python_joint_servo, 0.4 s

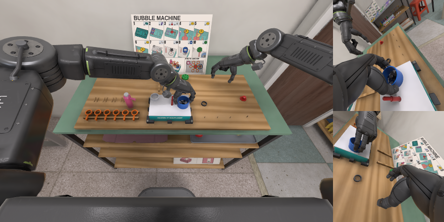R joints 94 55 -97 83 115 -56 -39, 582 -246 135, -1 0 -100, 51 86 0, 60, tips 12 3 104, 20 76 105, 6 76 105, -8 34 55, -18 33 50. L joints 97 20 -108 95 97 -37 -2, 486 -72 92, -2 0 -100, -26 97 1, 49, tips 13 -10 104, 20 -71 105, 5 -71 105, -8 -36 47, -18 -35 43. Torso joints 683. Base. Head 0 54. Camera 127 -2 523, 58 0 -82, 0 -100 0
right.servo_j([1.636, 0.954, -1.696, 1.443, 2.012, -0.976, -0.684])
right.gripper.move(0.060)
right.move_thumb(0.012, 0.003, 0.104)
right.move_index(0.020, 0.076, 0.105)
right.move_middle(0.006, 0.076, 0.105)
right.move_ring(-0.008, 0.034, 0.055)
right.move_little(-0.018, 0.033, 0.050)
left.servo_j([1.686, 0.345, -1.882, 1.667, 1.688, -0.651, -0.032])
left.gripper.move(0.049)
left.move_thumb(0.013, -0.010, 0.104)
left.move_index(0.020, -0.071, 0.105)
left.move_middle(0.005, -0.071, 0.105)
left.move_ring(-0.008, -0.036, 0.047)
left.move_little(-0.018, -0.035, 0.043)
torso.move(0.683)
base.move(0.000, 0.000, 0.000)
head.move(0.002, 0.951)

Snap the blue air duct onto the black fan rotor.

right.servo_j([1.605, 0.623, -1.824, 1.191, 1.855, -0.726, -0.279])
right.move_middle(0.005, 0.076, 0.105)
right.move_ring(-0.008, 0.034, 0.054)
right.move_little(-0.018, 0.033, 0.049)
left.servo_j([1.742, 0.396, -1.850, 1.719, 1.714, -0.694, -0.003])
left.gripper.move(0.063)
left.move_thumb(0.013, -0.004, 0.104)
left.move_index(0.020, -0.078, 0.105)
left.move_middle(0.005, -0.078, 0.105)
left.move_ring(-0.008, -0.035, 0.051)
left.move_little(-0.018, -0.033, 0.047)
base.move(0.000, 0.000, 0.001)
